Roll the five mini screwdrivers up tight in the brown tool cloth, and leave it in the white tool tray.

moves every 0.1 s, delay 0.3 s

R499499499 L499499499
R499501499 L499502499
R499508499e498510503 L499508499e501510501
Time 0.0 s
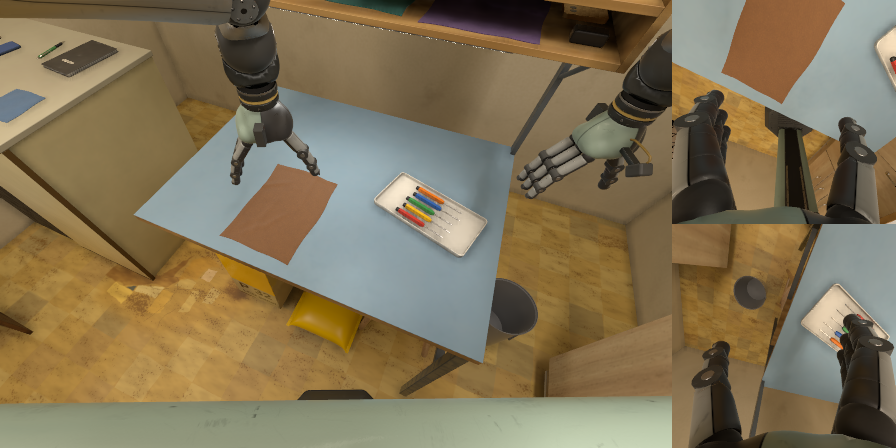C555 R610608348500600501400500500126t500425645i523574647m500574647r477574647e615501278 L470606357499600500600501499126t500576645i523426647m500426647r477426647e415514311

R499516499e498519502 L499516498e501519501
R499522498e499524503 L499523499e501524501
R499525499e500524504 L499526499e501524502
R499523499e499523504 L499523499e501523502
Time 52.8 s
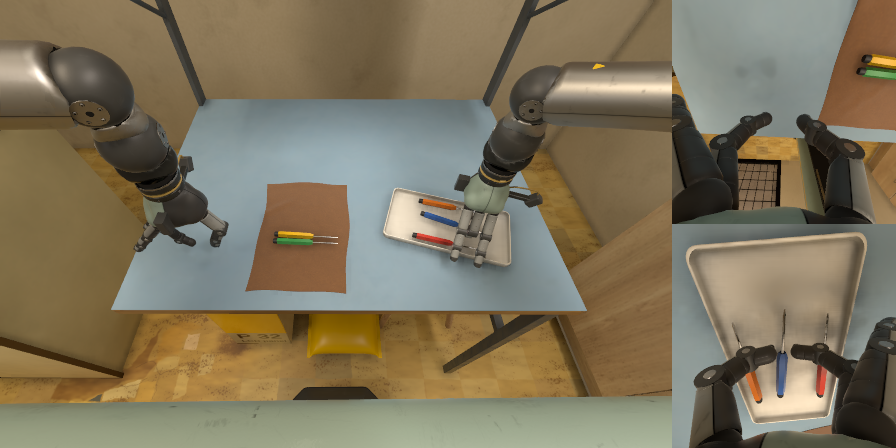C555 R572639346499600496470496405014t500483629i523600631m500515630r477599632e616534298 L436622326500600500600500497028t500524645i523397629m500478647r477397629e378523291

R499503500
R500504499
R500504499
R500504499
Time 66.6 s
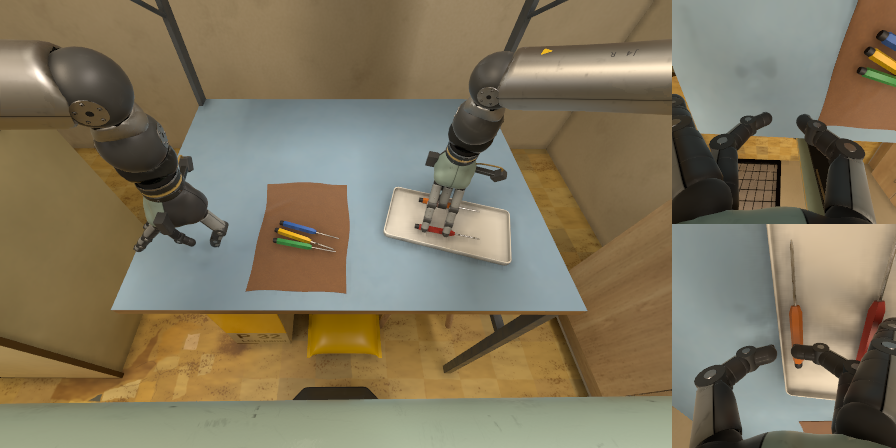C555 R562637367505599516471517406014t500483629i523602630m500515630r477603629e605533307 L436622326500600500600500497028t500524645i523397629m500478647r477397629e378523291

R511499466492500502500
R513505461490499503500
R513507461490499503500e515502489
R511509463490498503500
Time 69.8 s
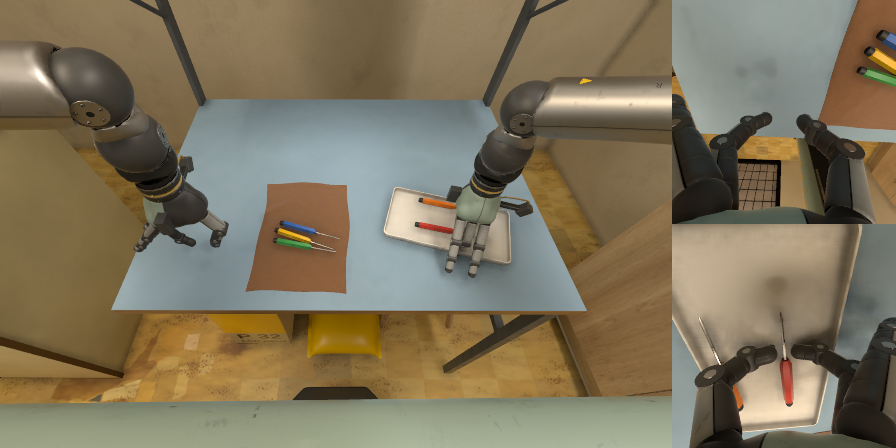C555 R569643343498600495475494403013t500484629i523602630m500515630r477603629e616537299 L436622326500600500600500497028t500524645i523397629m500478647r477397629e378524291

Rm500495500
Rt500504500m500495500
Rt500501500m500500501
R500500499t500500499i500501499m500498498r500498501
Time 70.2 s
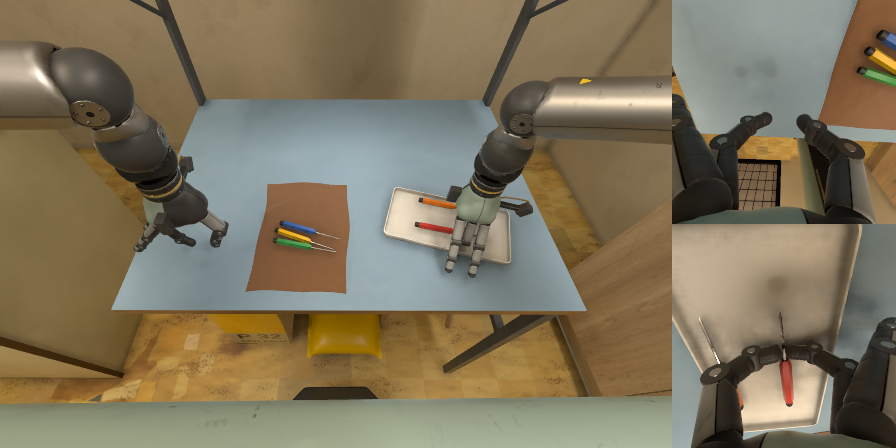C555 R569643343498600495475494403002t500489629i523601631m500508630r477603629e616537299 L436622326500600500600500497028t500524645i523397629m500478647r477397629e378524291

Rt500501498i500498502m500495496r500494505
Ri500495504r500494505
R500500499t500503499i500493505r500494505
Ri500494505m500496499r500494505
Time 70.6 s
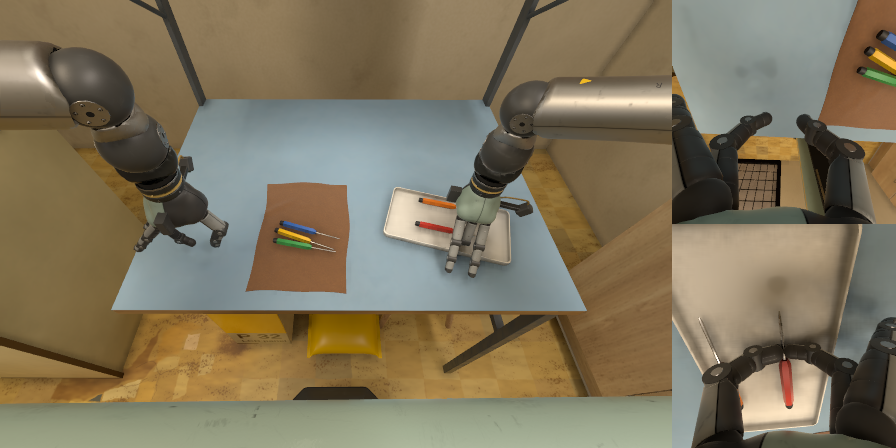C555 R569643343498600495475494403000t500490629i523601631m500507631r477602630e616537299 L436622326500600500600500497028t500524645i523397629m500478647r477397629e378524291

R500501499i500493505r500493505
Ri500493504r500493504
R500500499i500496502r500493504
Ri500497502r500493504
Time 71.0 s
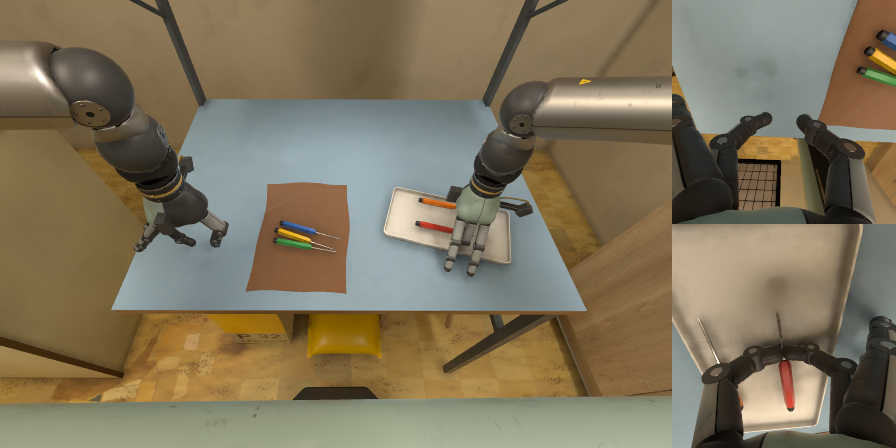C555 R569643343498600495475494403000t500490628i523594636m500506629r477596635e616537299 L436622326500600500600500497028t500524645i523397629m500478647r477397629e378524291

Ri500495503r500495503
Rr500495503
Ri500497502
Ri500497501
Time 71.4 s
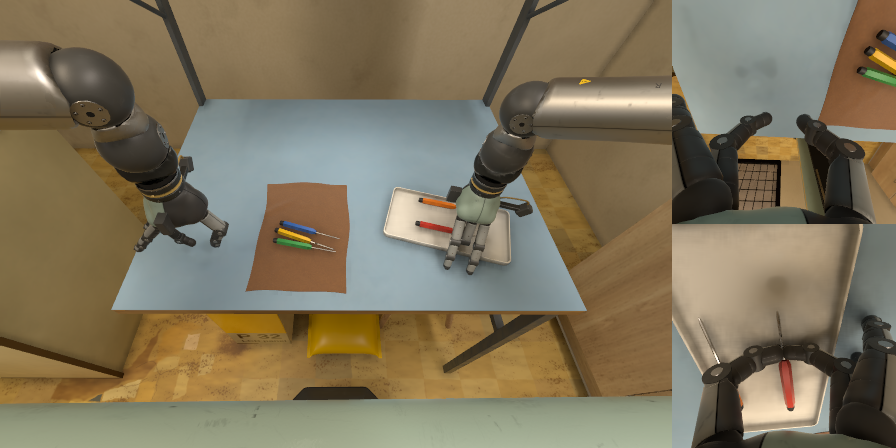C555 R569643343498600495475494403000t500490628i523589640m500506630r477587640e616537300 L436622326500600500600500497028t500524645i523397629m500478647r477397629e378524291

R500499499
R500496499
R499493499t500503498i500498501m500496498
R497490498
R496487498
R492484499
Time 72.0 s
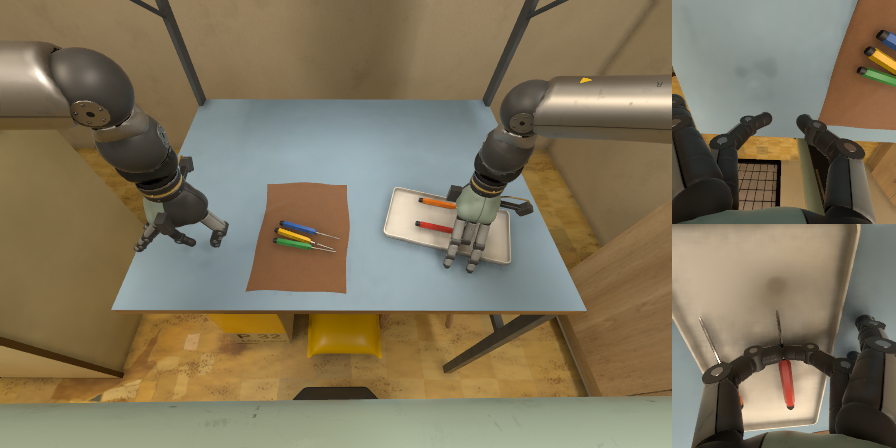C555 R569643343498600494475494403000t500491628i523583642m500505630r477583642e616536299 L436622326500600500600500497028t500524645i523397629m500478647r477397629e378524291

R486482499
R475483498
R465485497
R457491497499498499500
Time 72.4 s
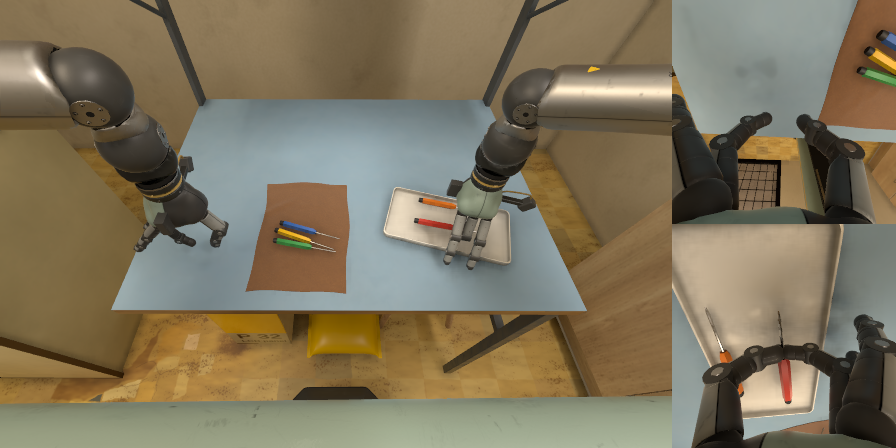C555 R567638342498600495475494403000t500491628i523583643m500505630r477583643e616534299 L436622326500600500600500497028t500524645i523397629m500478647r477397629e378524291

R452496496499496500500e465496523
R450499496499495500500e461497523
R449500496499494500500e460500522
R450501496499494501500e458503520
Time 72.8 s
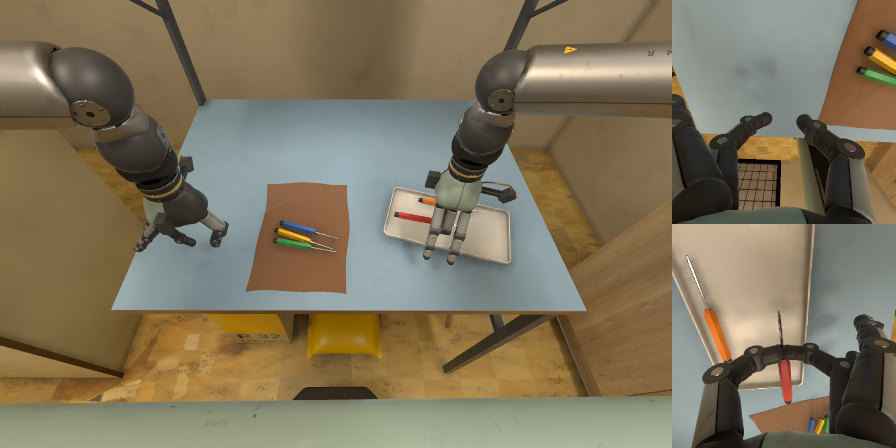C555 R552632342499600494476494403000t500491628i523583643m500505630r477583643e608531305 L436622326500600500600500497028t500524645i523397629m500478647r477397629e378524291

R449501495499495501500e458502517
R450501495499495501500
R449501496499494500500
R450501496499495500500
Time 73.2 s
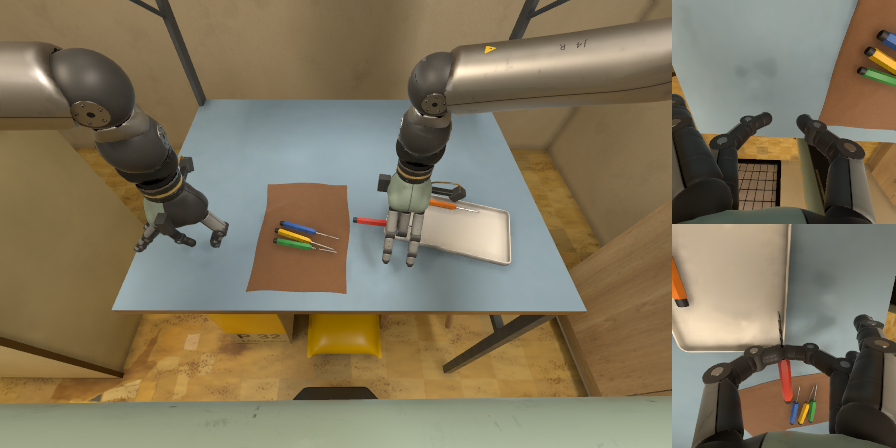C555 R530632340499600492484492402000t500491628i523583643m500505630r477583643e591531314 L436623326500600500600500497028t500524645i523397629m500478647r477397629e378524291

R453503496499496501500
R460505497
R469507497
R479509497500499500500
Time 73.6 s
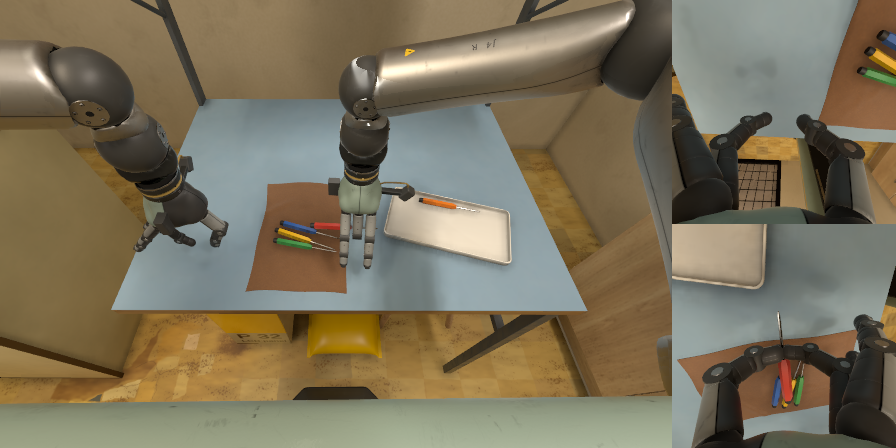C555 R508633339500600490492490401000t500491628i523583643m500505630r477583643e571532320 L436622326500600500600500497028t500524645i523397629m500478647r477397629e378523291

R487510498
R493510499
R497509499
R499505499
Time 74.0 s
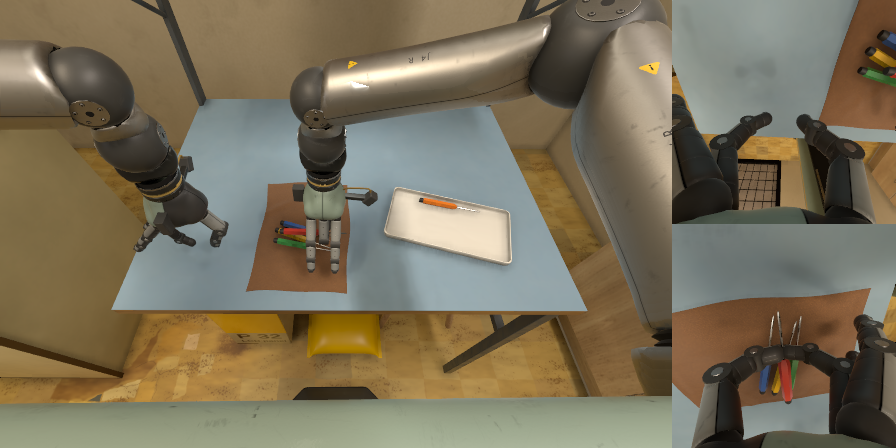C555 R494636338500599489494489401000t500491628i523583643m500505630r477583643e558536322 L437622326500600500600500497028t500524645i523397629m500478647r477397629e378523291

hold
R501499499
hold
hold
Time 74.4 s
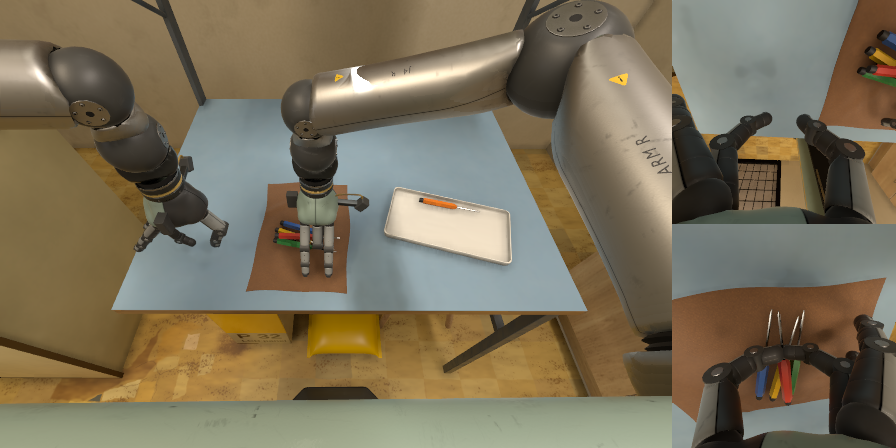C555 R491640338500599489495489401000t500491628i523583643m500505630r477583643e555538322 L437622326500600500600500497028t500524645i523397629m500478647r477397629e378523291

hold
R502499499
hold
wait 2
Rt500501500m500498499
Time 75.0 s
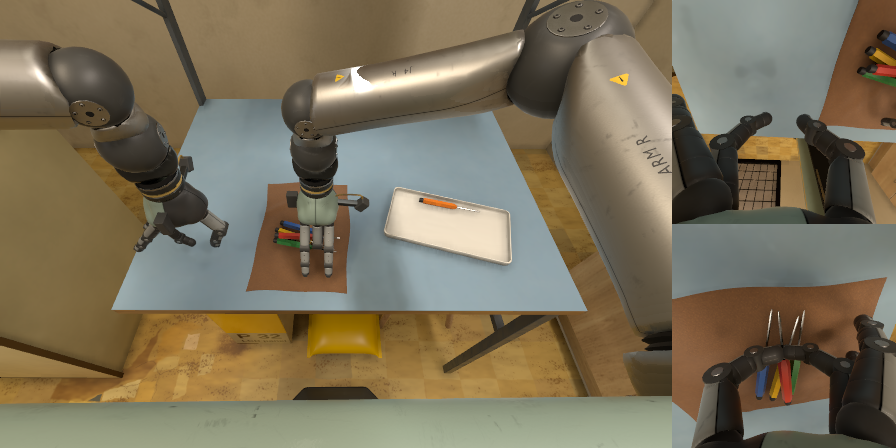C555 R491640338500599489495489401000t500491628i523583643m500505630r477583643e555538322 L437622326500600500600500497028t500524645i523397629m500478647r477397629e378523291

Rt500499500m500499500
Rm500501500
hold
Rt500499500m500502500
Rt500498500m500502500
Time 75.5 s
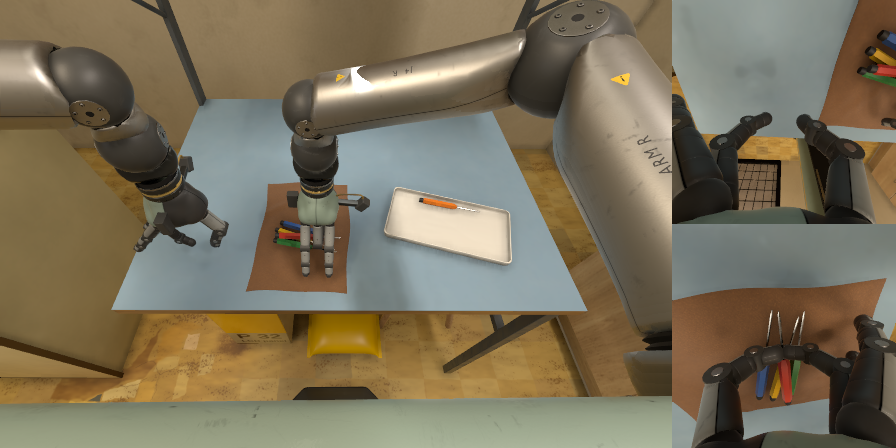C555 R491640338500599489495489401000t500491628i523583643m500505630r477583643e556538322 L437622326500600500600500497028t500524645i523397629m500478647r477397629e378523291

Rt500495500i500501499m500506500r500501499
Rt500493500i500510494m500508500r500510494
Rt500495500i500515491r500513492
Ri500515490r500513492
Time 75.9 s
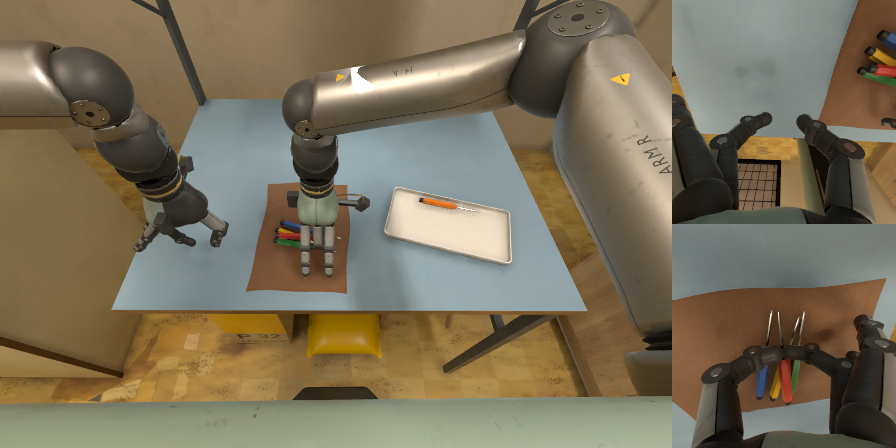C555 R491640338500599489495489401000t500490629i523583643m500507630r477583643e556538322 L437622326500600500600500497028t500524645i523397629m500478647r477397629e378523291

Ri500511492r500510492
Ri500505495r500508494
Rr500506495
Ri500504496
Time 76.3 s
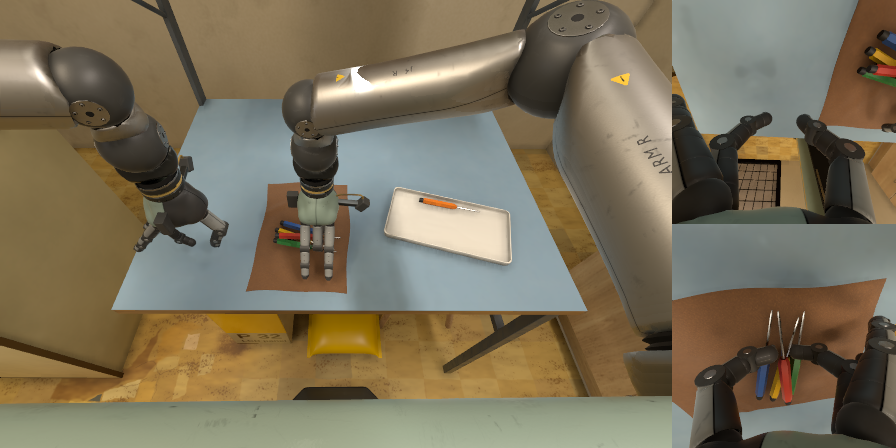C555 R491640338500599489495489401012t500484628i523596635m500514630r477594636e556538322 L437622326500600500600500497028t500524645i523397629m500478647r477397629e378523291

R501498500
R501497501i500504496r500502498
R501493501
R502489500
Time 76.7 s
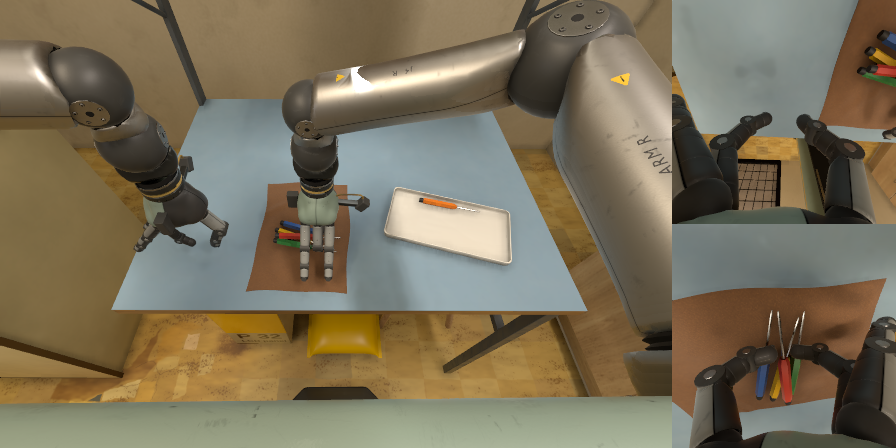C555 R491640338500599489495489401013t500484628i523598633m500514630r477602629e556538322 L437622326500600500600500497028t500524645i523397629m500478647r477397629e378523291

R505485501501501500500
R510483504502502500500
R517482509503503500500i500504496e512484497
R524483515504504499500e517486497
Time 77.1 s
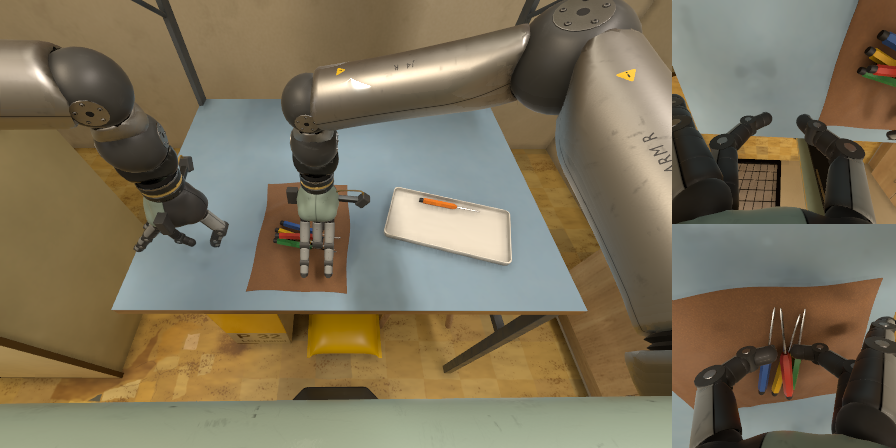C555 R492637339500599490495490401013t500484628i523598633m500514630r477601631e556537322 L437622326500600500600500497028t500524645i523397629m500478647r477397629e378523291

R532486520504504499500e522490497
R539493524504503500500e526495497
R542497527504503500500e526496496
R543499528504504499500i500504496
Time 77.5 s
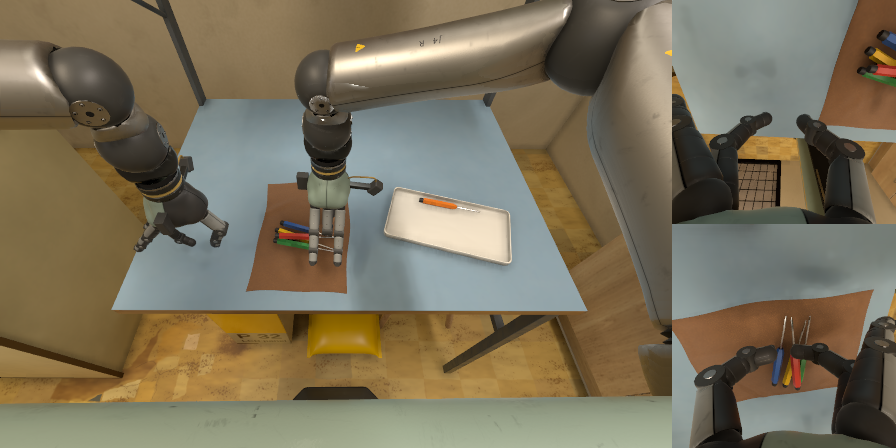C555 R498630343500600494490494401013t500484628i523597634m500514630r477601631e562531321 L437622326500600500600500497028t500524645i523397629m500478647r477397629e378523291

R543499527504504499500
R543499527505504499500
R542499527505503499500
R543499527504503499500i500504497
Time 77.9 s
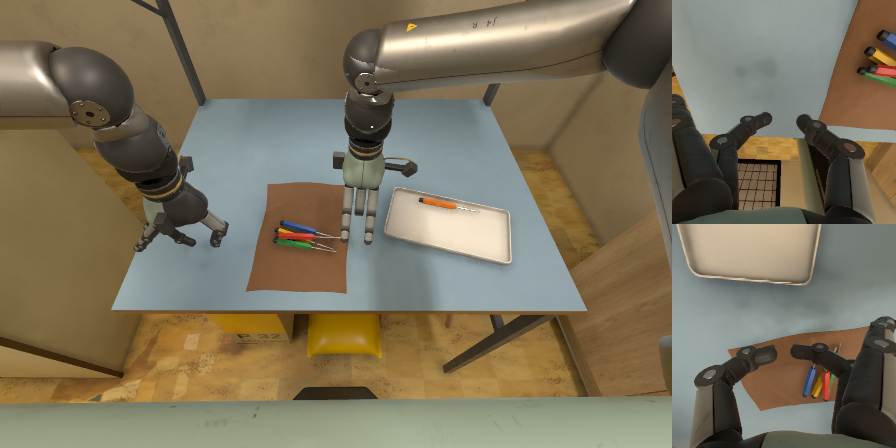C555 R515628355501600500485500401013t500484628i523597634m500514630r477601631e574529319 L436622326500600500600500497028t500524645i523397629m500478647r477397629e378523291

R542499527504504500500
R542500527505504500500
R543500527505504499500i500504496
R542499527504503499500i500504497e507501498
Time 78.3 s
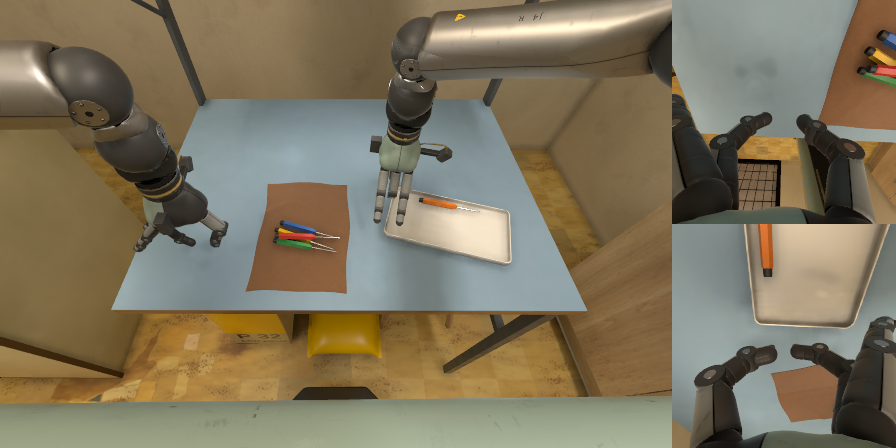C555 R534628367502600506480506402013t500484628i523597634m500514630r477601631e584529316 L436622326500600500600500497028t500524645i523397629m500478647r477397629e378523291

R539501525504503499500
R534505522504503499500
R528510518503503499500
R523513515503502500500
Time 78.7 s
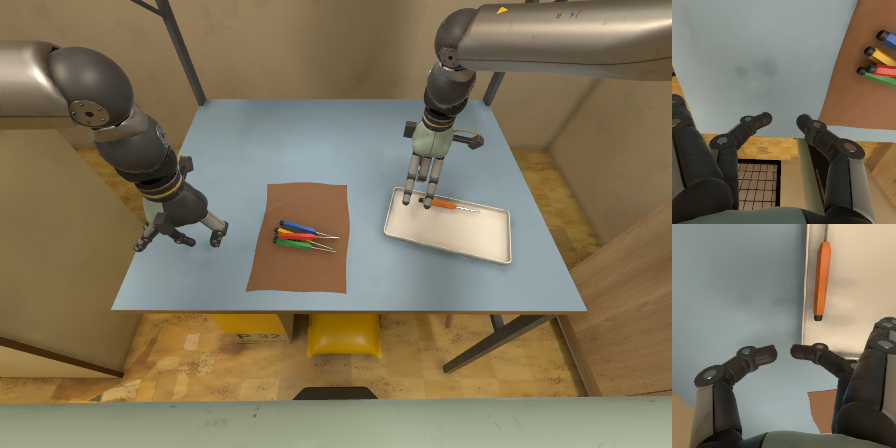C555 R552628379503599511475512404013t500484628i523600632m500514630r477601631e590530314 L436622326500600500600500497028t500524645i523397629m500478647r477397629e378523291

R516511510503502500500
R508505503
hold
hold
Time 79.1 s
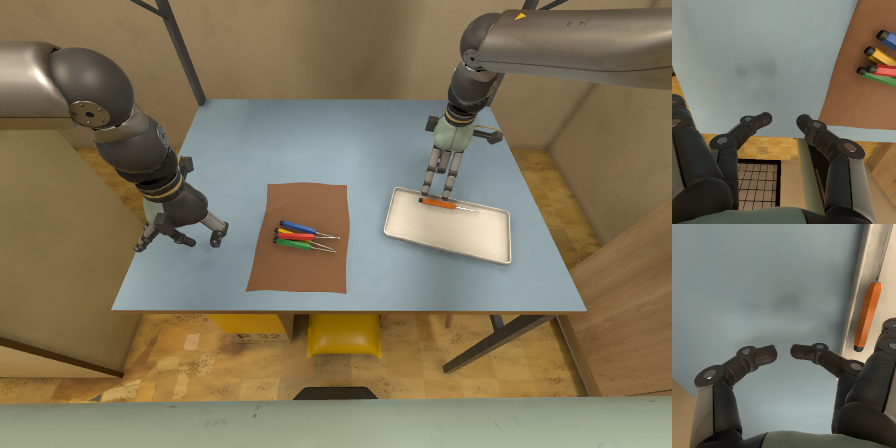C555 R564631387505599515471516406013t500484628i523603629m500514630r477601631e592533314 L436622326500600500600500497028t500524645i523397629m500478647r477397629e378524291

hold
hold
hold
hold
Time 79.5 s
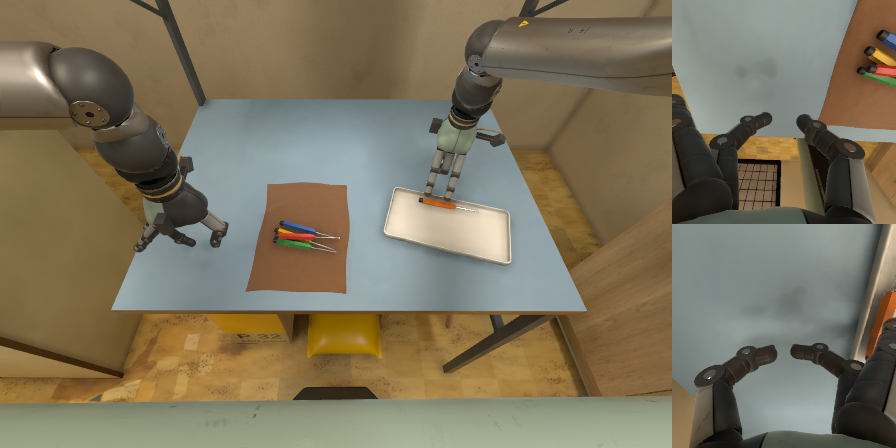C555 R567634389505598517470518406013t500484628i523603629m500514630r477601631e593534314 L436622326500600500600500497028t500524645i523397629m500478647r477397629e378524291

hold
R500500499
R501502499
R502503499500499500500
R503503499
R502504499
R502504499
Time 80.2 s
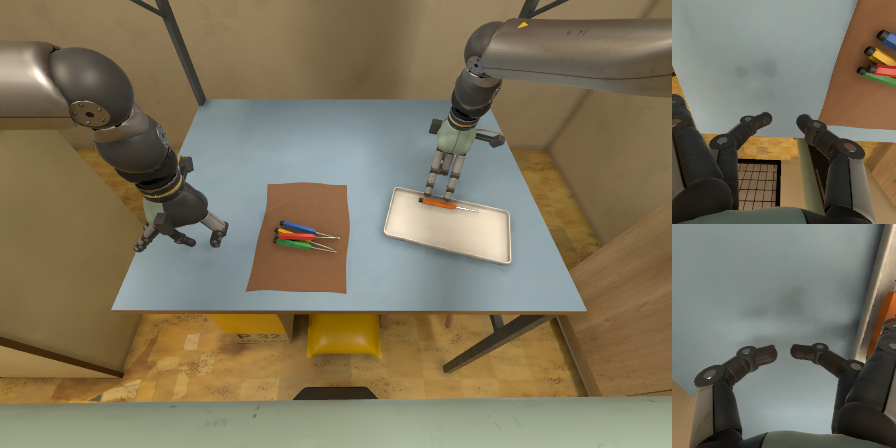C555 R567635389505598517470518406013t500484628i523603629m500514630r477601631e593535314 L436622326500600500600500497028t500524645i523397629m500478647r477397629e378524291

R502503499
R503503499r500502499
R502503499i500499501r500502498
R500498499
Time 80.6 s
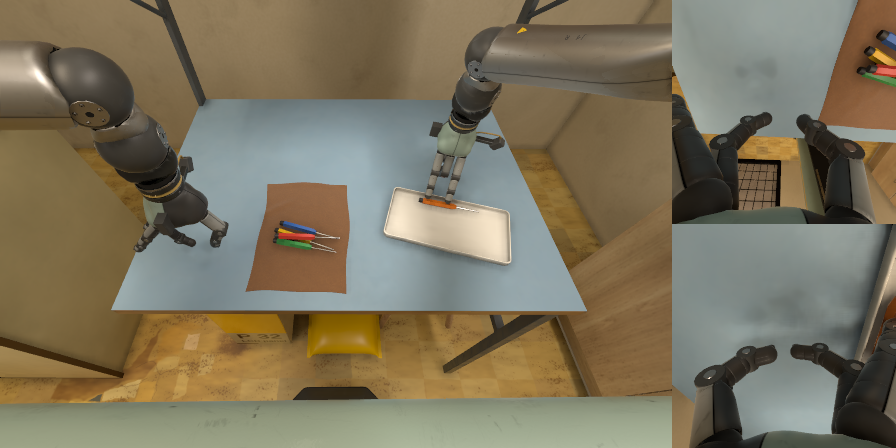C555 R568636390505598517471518406013t500484628i523603628m500514630r477601630e593536314 L436622326500600500600500497028t500524645i523397629m500478647r477397629e378524291

Ri500497503r500501499
Ri500497503
hold
hold
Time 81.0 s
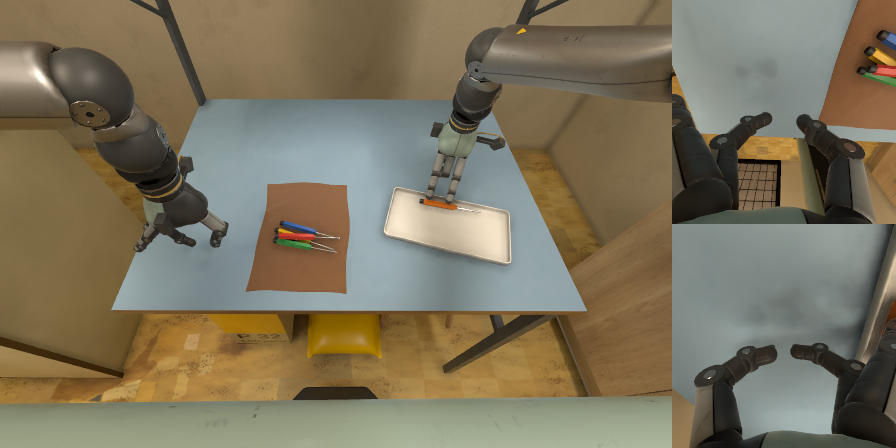C555 R569637390505599516471517406013t500484628i523604627m500514630r477603629e593536314 L436622326500600500600500497028t500524645i523397629m500478647r477397629e378524291

R500500499500500500500i500498502
R499500497i500497502
R498499491
R498499486i500499501
R497499484i500502498
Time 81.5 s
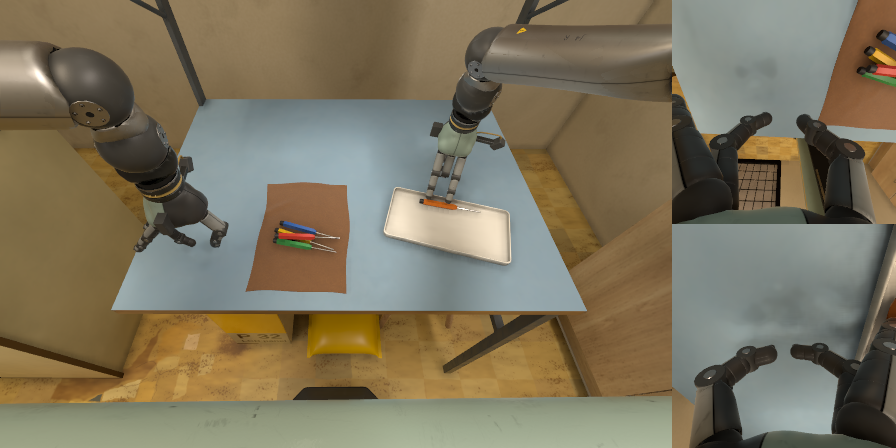C555 R568637390505599516471517406013t500484628i523602630m500514630r477603629e593536314 L436622326500600500600500497028t500524645i523397629m500478647r477397629e378524291

R496499484
R497499485i500501499
R497499486
R497499488i500502498
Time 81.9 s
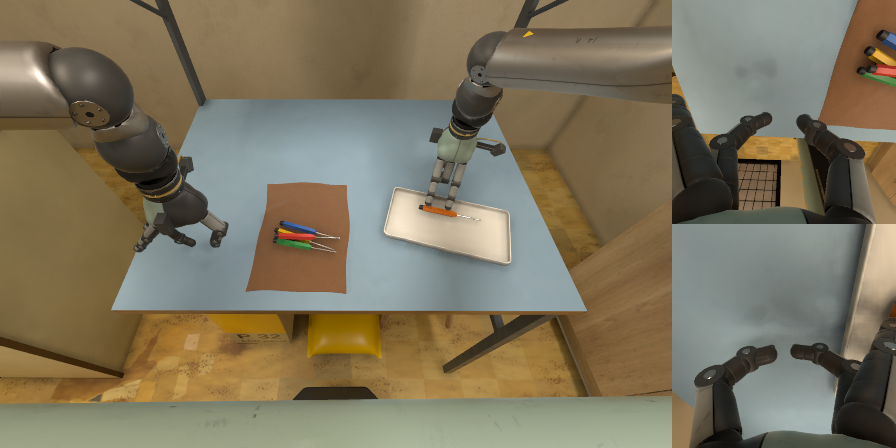C555 R567637384505599517471517406013t500484628i523602630m500514630r477603629e596535313 L436622326500600500600500497028t500524645i523397629m500478647r477397629e378524291

R498497491i500504496
R500492496
R502490496499500500500i500504496
R504494481496500501500
